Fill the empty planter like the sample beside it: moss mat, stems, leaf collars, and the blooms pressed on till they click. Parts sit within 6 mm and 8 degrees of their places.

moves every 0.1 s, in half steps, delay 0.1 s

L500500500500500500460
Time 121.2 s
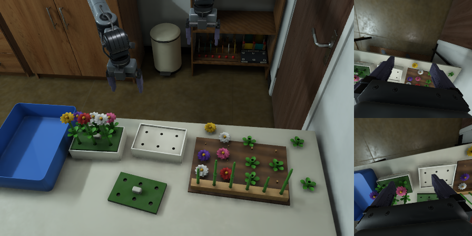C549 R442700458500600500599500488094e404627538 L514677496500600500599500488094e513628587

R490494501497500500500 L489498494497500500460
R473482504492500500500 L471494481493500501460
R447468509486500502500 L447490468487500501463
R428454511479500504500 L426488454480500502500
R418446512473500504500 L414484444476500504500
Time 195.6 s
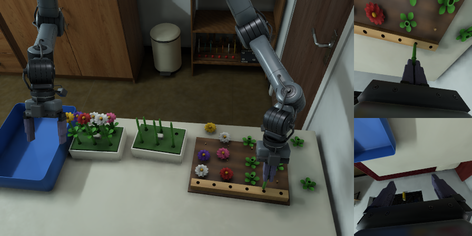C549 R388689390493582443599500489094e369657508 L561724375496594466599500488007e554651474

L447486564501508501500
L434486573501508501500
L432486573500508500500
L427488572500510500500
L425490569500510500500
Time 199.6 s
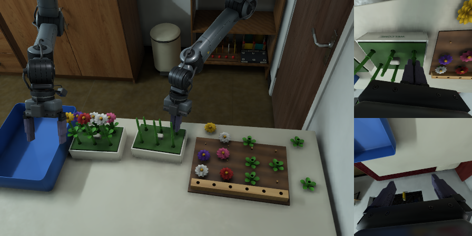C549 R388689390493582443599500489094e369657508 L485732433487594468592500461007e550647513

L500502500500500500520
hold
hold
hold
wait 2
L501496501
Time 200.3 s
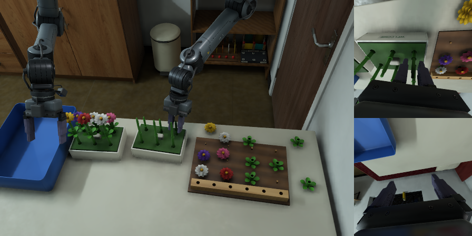C549 R387689390493582443599500489094e369657508 L485732433487594468592500461027e549647513

L505488514
L513480531
L521472546500496500500
L524466549500494500500
L527468535500494500500
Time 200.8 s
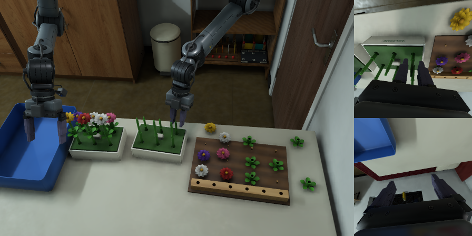C549 R388689390493582443599500489094e369657508 L488728439487594468593500463027e554643517

L531476512500494500507
L542492480500494500500
L552506453500492500500
L564516439500490500500
L571522435500488500500
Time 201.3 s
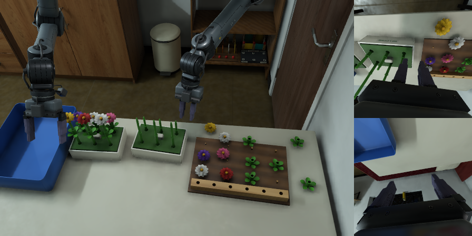C549 R388689391493582443599500489094e369657508 L499723439489594467595500468034e560637519

L579526438501486499500
L585526441500486500500
L588526447500486500500
L590526453500486500500
L592524457500486500500
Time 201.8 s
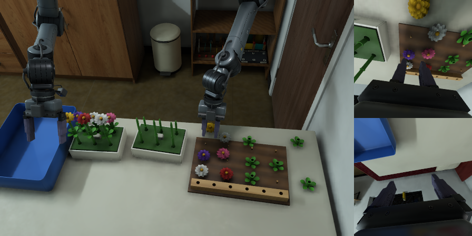C549 R388689391493582443599500489094e369657508 L523731421494594466598500482034e561641513

L594524460500486500500
L597524466500484500500
L594524471500484500500
L583522480500486500500
L567520483501488499500
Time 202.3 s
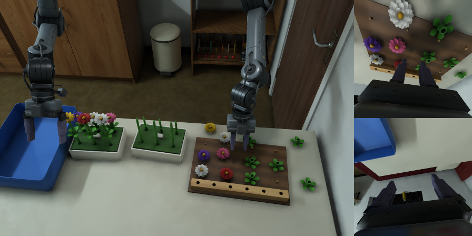C549 R388689390493582443599500489094e369657508 L549738412498594466600500496034e563642506

L543518487501490499500
L521516491
L509510497
hold
hold
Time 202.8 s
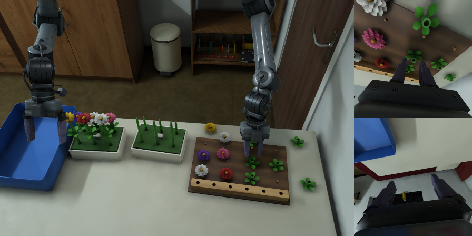C549 R387689390493582443599500489094e369657508 L558742409500594466600500502034e563643503

L500500500
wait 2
L502518496
L502534490
L500536489
L499532490
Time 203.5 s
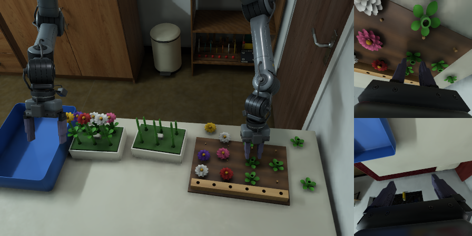C549 R388689391493582443599500489094e369657508 L558746409501594466600500502034e562644501

L500520494
hold
hold
L500500500500500500476
L500500500
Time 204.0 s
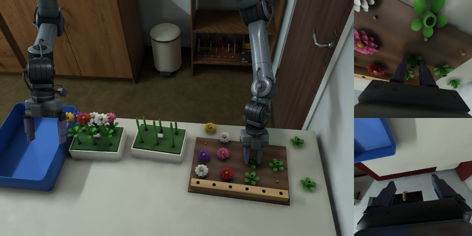C549 R388689390493582443599500489094e369657508 L558750407501594466600500502034e560646498

hold
hold
hold
hold
hold
L500500500500500500496
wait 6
L500482500
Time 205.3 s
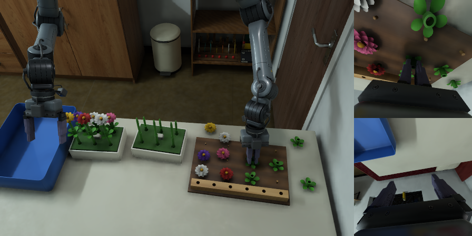C549 R388689390493582443599500489094e369657508 L558750407501594466600500502014e560646498

L497462500
L486452497
L468450492
L442448489500502500500
L423450488500504500500
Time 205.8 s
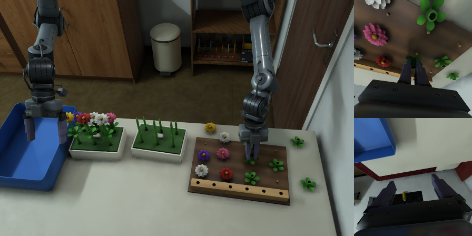C549 R388689390493582443599500489094e369657508 L553739406501594466600500502014e561644502

L414452488500504500500
L411452488499504501500e486510497
L410456489500506500500
L410458492500506500500
L408458496500508500500
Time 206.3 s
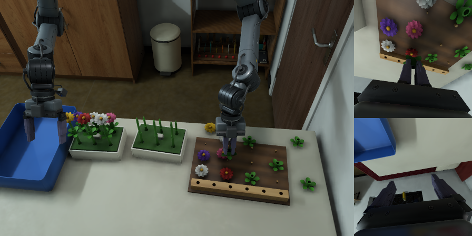C549 R388689390493582443599500489094e369657508 L531727403499594466600500498014e558647502

L408458499500508500500
L408458502500508500500
L408458505500510500500
L408460508500512500500
L409460512500512500500
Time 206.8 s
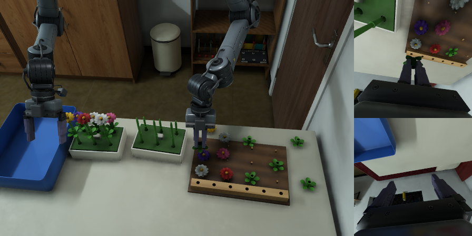C549 R387689390493582443599500489094e369657508 L506715403497594466599499490014e551651498

L408458516501514501500
L409458520500516503500
L410460525499518501500
L414460529500520500500
L414460535500524500500
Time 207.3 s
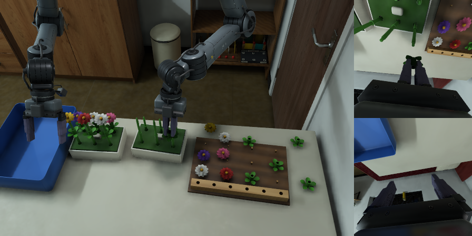C549 R387689391493582443599501489094e369657508 L480703408492594466597500476014e547655491

L413462542501526501500
L419466549500530500500
L425472555500532500500
L443486551500528500500
L459502541501522501500
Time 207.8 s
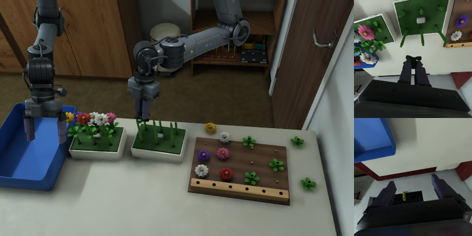C549 R387689390493582443599500489094e369657508 L458693420484594469587499451014e540658486

L480516525501516501500
L493524510500510500500
L499516501
hold
hold
